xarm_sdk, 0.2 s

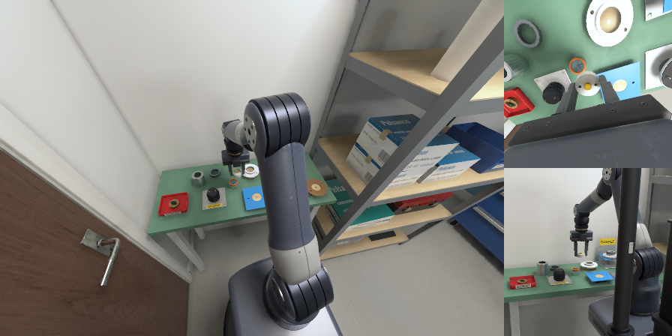R 533 54 123, 0 0 -100, -11 -99 0, 43. Base. Camera 18 131 692, 66 -19 -72, -28 -96 0
arm.set_servo_cartesian([532.6, 53.8, 123.1, -180.0, 0.0, -6.3])
arm.set_gripper_position(332)
base.move(0.0, 0.0, 0.0)

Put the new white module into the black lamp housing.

arm.set_servo_cartesian([521.0, 105.9, 111.4, -180.0, 0.0, -1.3])
arm.set_gripper_position(268)
base.move(0.0, -0.1, 0.0)
